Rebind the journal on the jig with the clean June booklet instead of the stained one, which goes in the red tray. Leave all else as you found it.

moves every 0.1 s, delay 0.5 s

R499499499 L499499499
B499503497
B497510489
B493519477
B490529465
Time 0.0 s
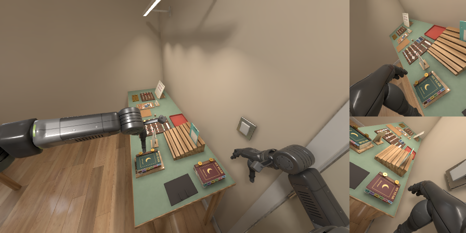C534 R573625325500600500473500596096t515488623i521606624m504606625r487607622l472604602e603619242 L458604347500600500527500404096t515512623i521394624m504394625r487393622l472396602e396547282 E484534

B488539454
B486548445
B484554437
B482560430
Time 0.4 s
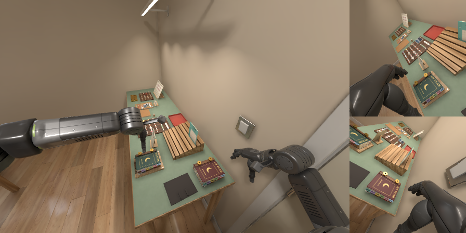C534 R572625325500600499473501596096t515488623i521606624m504606625r487607622l472604602e602619241 L457604347500600500527500404096t515512623i521394624m504394625r487393622l472396602e395547282 E484534

B482564425
B481566423
B481567421
B481567421
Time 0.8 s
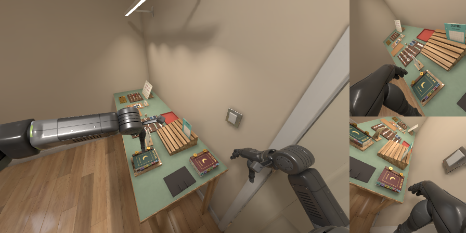C534 R572625325500600500473500596096t515488623i521606624m504606625r487607622l472604602e605619246 L457604347500600500527500404096t515512623i521394624m504394625r487393622l472396602e395547281 E484534

B482565424
B483561429
B484556435
B485550441
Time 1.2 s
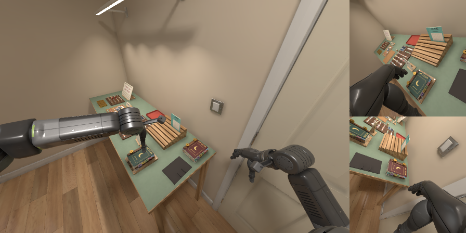C534 R572625325500600500473500596096t515488623i521606624m504606625r487607622l472604602e603619242 L457604347500600500527500404096t515512623i521394624m504394625r487393622l472396602e395547283 E484534

B487543450
B489533461
B492524472
B495514483
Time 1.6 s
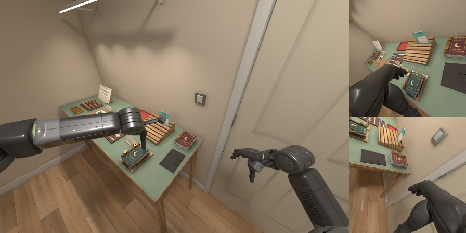C534 R573625326500600500473500596096t515488623i521606624m504606625r487607622l472604602e606619247 L458604347500600500527500404096t515512623i521394624m504394625r487393622l472396602e398547283 E484534

B498506492
B501504495
B504510490
B506518481
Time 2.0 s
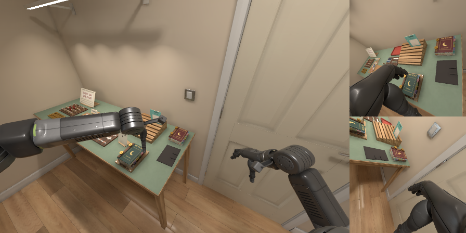C534 R573625326500600500473500596096t515488623i521606624m504606625r487607622l472604602e605619243 L458604347500600500527500404096t515512623i521394624m504394625r487393622l472396602e397547284 E484534

B508525473
B510532467
B512538461
B514543455
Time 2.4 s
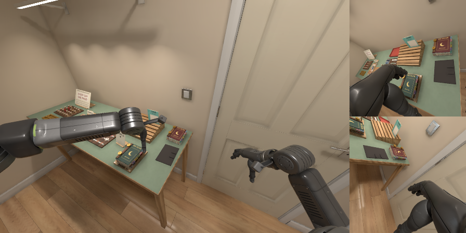C534 R573625325500600500473500596096t515488623i521606624m504606625r487607622l472604602e603619242 L458604347500600500527500404096t515512623i521394624m504394625r487393622l472396602e396547282 E484534

B516547449
B519553443
B521557439
B522561435
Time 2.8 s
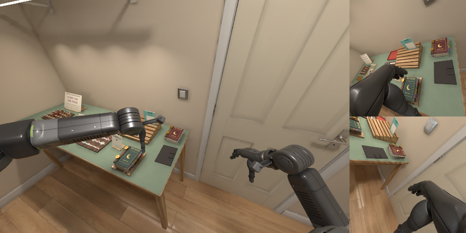C534 R572625325500600500473500596096t515488623i521606624m504606625r487607622l472604602e605619244 L457604347500600500527500404096t515512623i521394624m504394625r487393622l472396602e396547281 E484534

B523564431
B525567428
B526569426
B526570425
